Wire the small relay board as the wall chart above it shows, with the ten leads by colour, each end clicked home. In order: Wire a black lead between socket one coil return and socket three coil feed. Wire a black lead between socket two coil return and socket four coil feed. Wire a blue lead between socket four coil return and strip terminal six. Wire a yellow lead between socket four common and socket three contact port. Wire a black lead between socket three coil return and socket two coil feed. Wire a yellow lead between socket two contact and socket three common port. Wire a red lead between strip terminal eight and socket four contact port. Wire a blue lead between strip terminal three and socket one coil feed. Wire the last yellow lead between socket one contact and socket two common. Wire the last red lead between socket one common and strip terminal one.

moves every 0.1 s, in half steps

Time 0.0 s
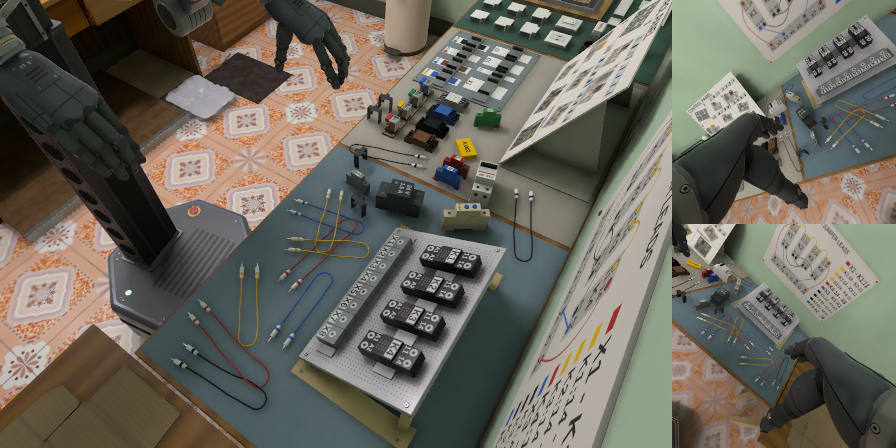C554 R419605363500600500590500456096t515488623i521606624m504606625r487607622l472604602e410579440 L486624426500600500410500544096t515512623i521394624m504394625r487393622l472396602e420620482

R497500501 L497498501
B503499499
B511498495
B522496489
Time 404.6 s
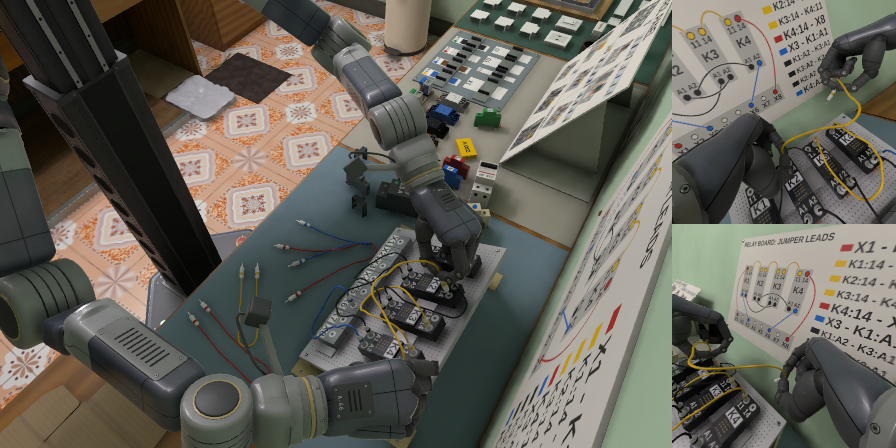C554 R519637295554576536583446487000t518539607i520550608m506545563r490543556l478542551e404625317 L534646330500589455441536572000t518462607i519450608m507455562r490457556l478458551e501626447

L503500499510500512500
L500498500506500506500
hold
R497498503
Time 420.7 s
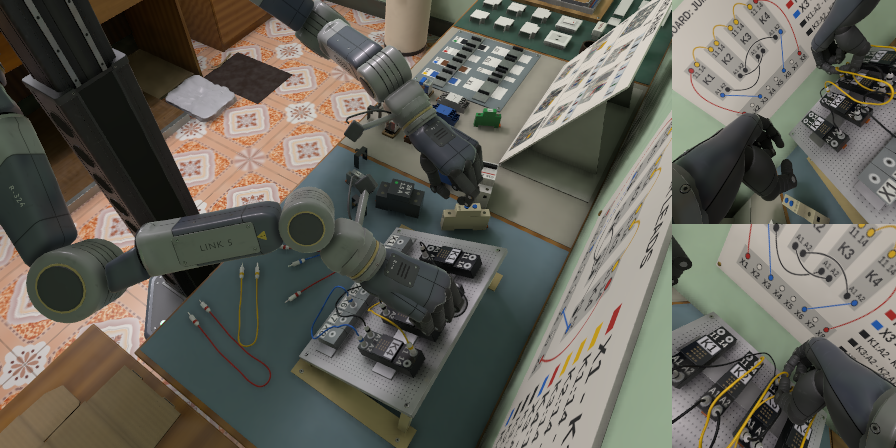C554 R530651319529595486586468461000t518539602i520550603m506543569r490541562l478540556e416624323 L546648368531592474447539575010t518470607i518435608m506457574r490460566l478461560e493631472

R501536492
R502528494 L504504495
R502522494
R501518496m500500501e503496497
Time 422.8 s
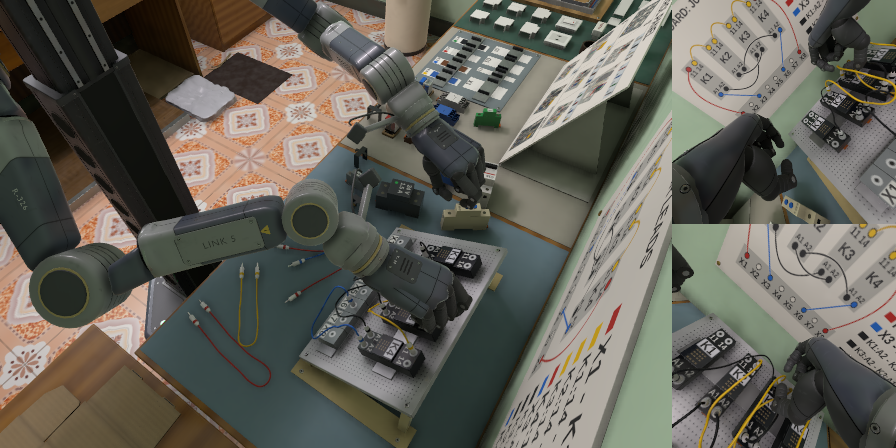C554 R530649320526596487587471460009t518530606i518564608m507543573r490541565l478540558e417623322 L547649367530592474446539575010t518470607i518435608m506457574r490460566l478461560e493632472

R486486491i500501500r500499501
R476472483t500499500l500499501
R471464481
R466456483l501499501
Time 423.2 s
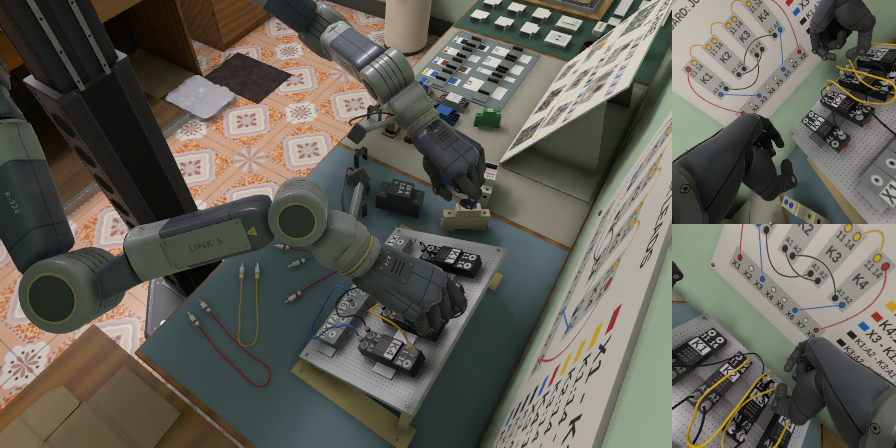C554 R526644317526596487587470460010t518529606i518565608m507543574r490540566l478539559e414623319 L547649367530592474446539575010t518470607i518435608m506457574r490460566l478461560e493632472

R456442486e478486477
R449430488e476482472
R448430490
R453436494
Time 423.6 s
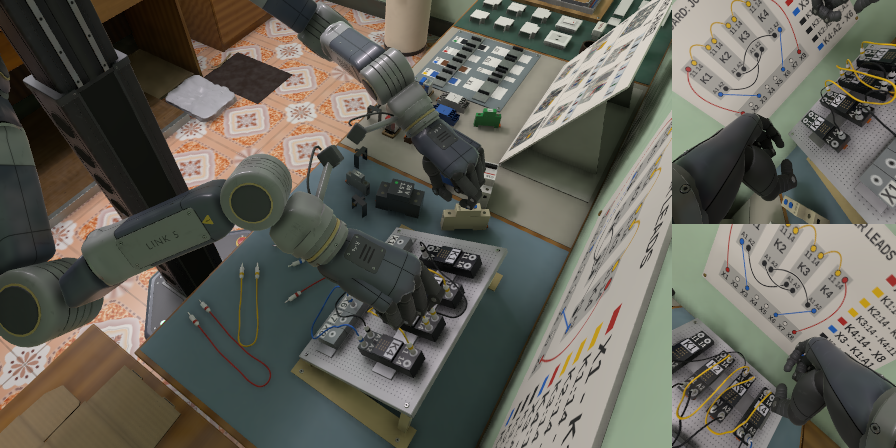C554 R516631314527595487587470460010t518529606i518565608m507543574r490540566l479539560e408620314 L547649367530592474446539575010t518470607i518435608m506457574r490460566l478461560e493632472

R466448494
R476464496
R485484499
R494494500
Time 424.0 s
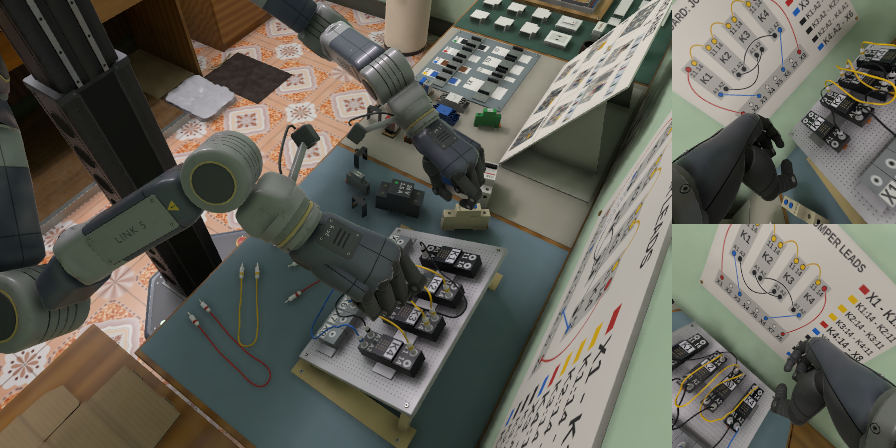C554 R511622313527596487587470460010t518529606i518565608m507543574r490540566l479539560e407618312 L547649367530592474446539575010t518470607i518435608m506457574r490460566l478461560e493632472

hold
hold
R495506509499494502500t500502500i500498500 L480500508500500506500
R489512519499488502500t501507497i501493497m500500498r500500498l500500498 L460500517500500513500
R483522530499480504500t500503499i500497499m499500500r499500500l500500499 L440500525501502520500e484506520
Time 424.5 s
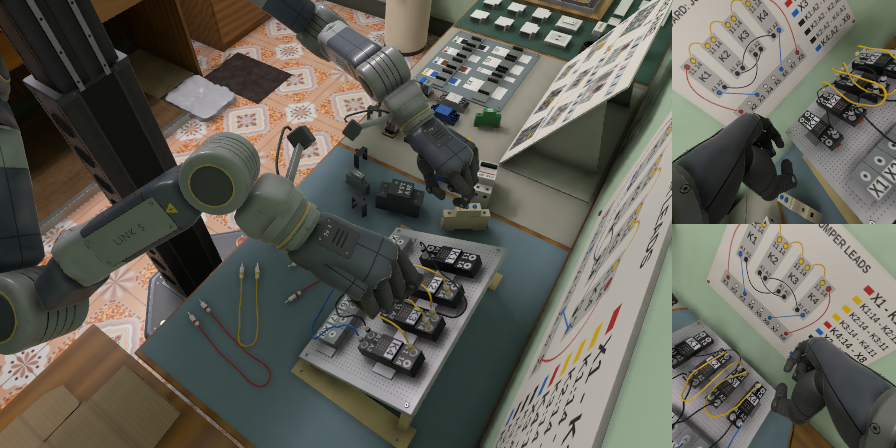C554 R510624314526596488589471464007t518531606i518563607m507543574r490540566l479539560e405619312 L543649369526593474445536575010t518470607i518435608m506457574r490460566l478461560e491633474

R478528539498472506500t500508497i501492497m500500498r500500498l500500498 L423502530502502524500e481506523
R475534544497466508500t499498502i499502502m500500501r500500501l500500501 L416502533502502529500
R475536546497464508500m500500501e473510499 L413504534502502530500
R474538548499464508500e473510499 L412504536502502530500
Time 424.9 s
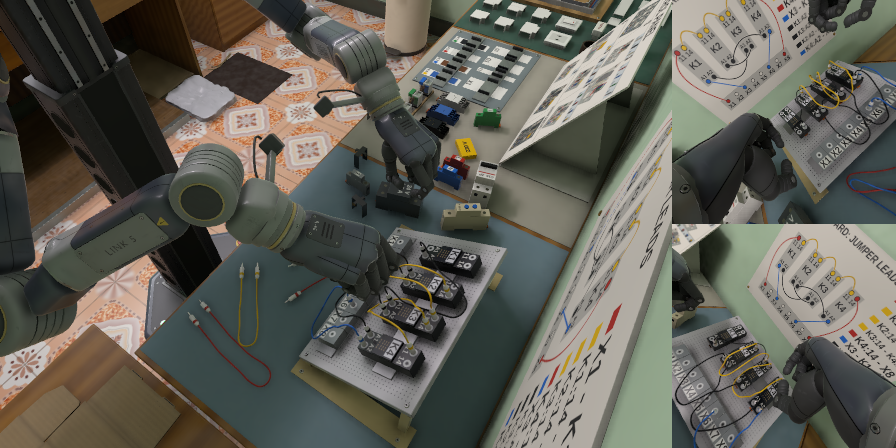C554 R505631324523597491596476487003t517534606i518561607m506543573r490540566l479539559e400622313 L525650376507596475440524576010t518470607i518435608m506457574r490460566l478461560e484636479

R474538548499466508500e476510502 L412504536504502529500
R474536548499466508500i500501500 L413504534504504529500
R474536548497464508500 L415506535502504530500
R474538548499464508500 L425506532502502529500e464512517
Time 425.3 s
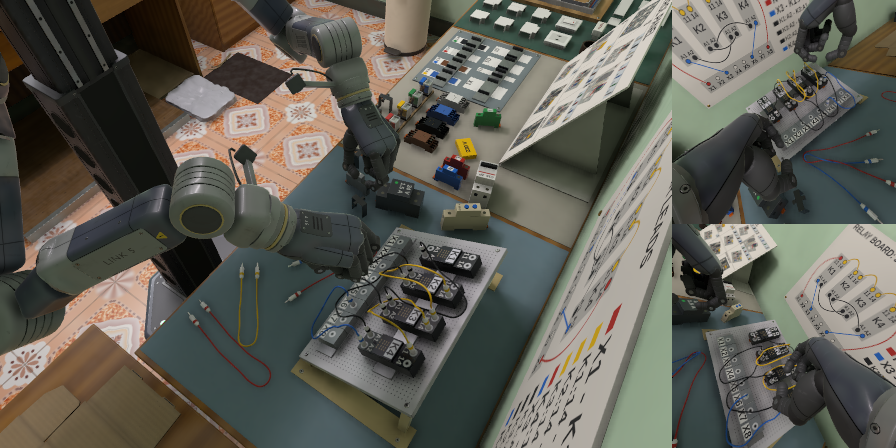C554 R499639334519598496597481513006t517532606i518562608m506543574r490540566l479539560e395624313 L506651383486596476437510577010t518470607i518435608m506457574r490460566l478461560e475639483

R474538548499466508500 L435504526503502522500e474508514
R475536546497466508500 L453502519503502516500
R474536548497464508500 L468502512502502511500
R474536548499464508500 L485502507
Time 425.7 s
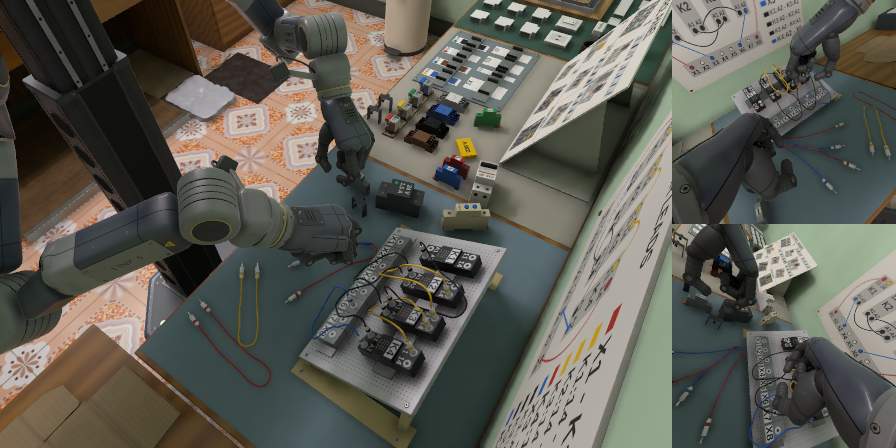C554 R494648344514599498591487539006t517532606i518563608m506543574r490540566l479539560e393626314 L495652387473594477437501578010t518470607i518435608m506457574r490460566l478461560e470641485

R474538548499466508500 L494500504
R474538548499466508500
R476536549499466508500e508498501
R476536549497464508500e511496500
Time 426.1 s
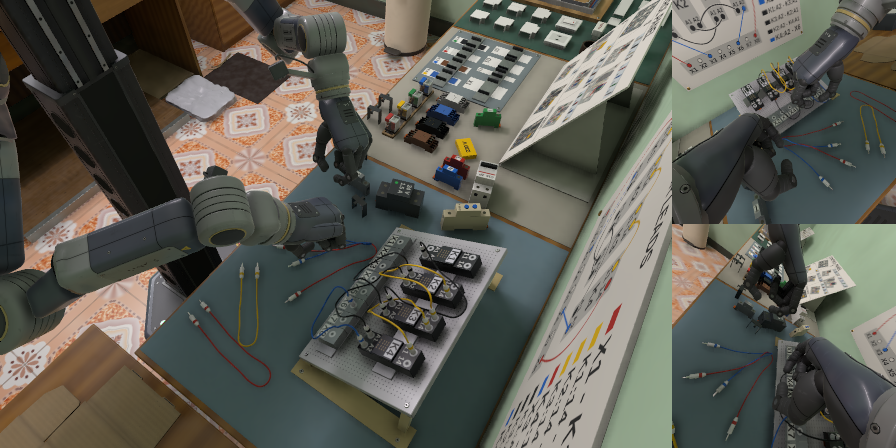C554 R488656355508600501579493561006t517532606i518563608m506543574r490540566l479539560e394627315 L494652388472594478438500578010t518470607i518435608m506457574r490460566l478461560e469641485

R474536548498464506500e514500503
R474536548500466506500
R475534546497468508500
R480528537498474506500
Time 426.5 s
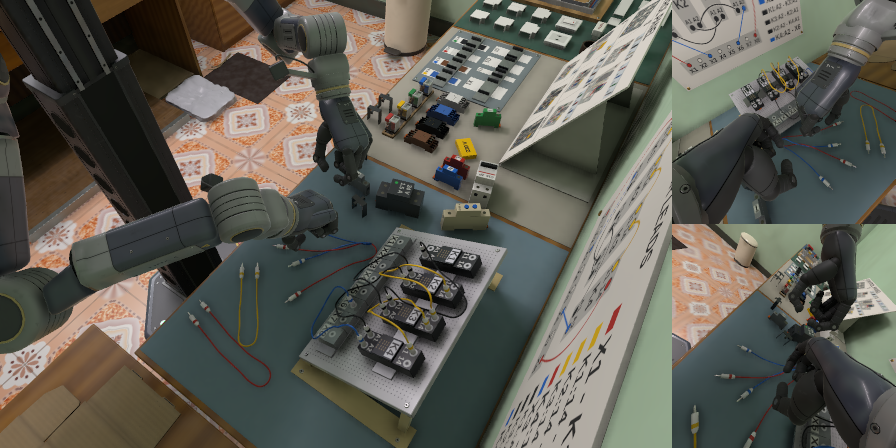C554 R483664365503600500561498580006t517532606i518563608m506543574r490540566l479539560e397627316 L494652388472594478438500578010t518470607i518435608m506457574r490460566l478461560e469641485

R486520527499480504500
R489512519499486504500
R491508512499492502500
R495504507
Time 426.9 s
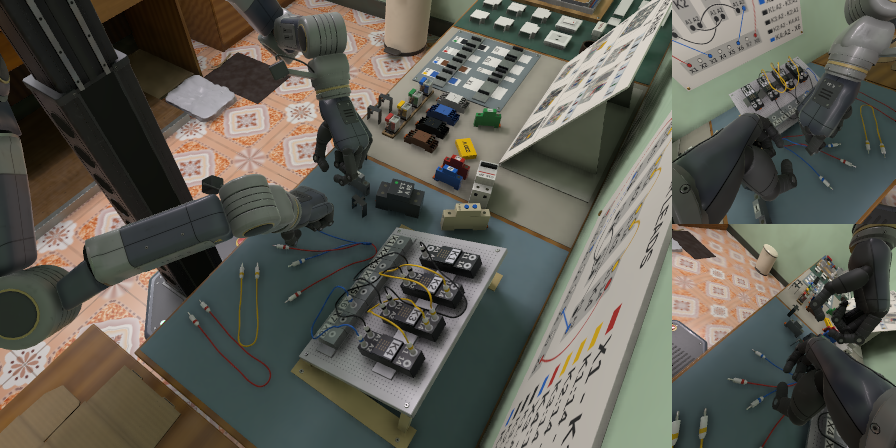C554 R481668370501600499551500586006t517532606i518563608m506543574r490540566l479539560e399627317 L494652388472594478438500578010t518470607i518435608m506457574r490460566l478461560e469641485

hold
hold
hold
R493494491502504501500t500498500i499502500 L492506493501506496500t500498499i500502499
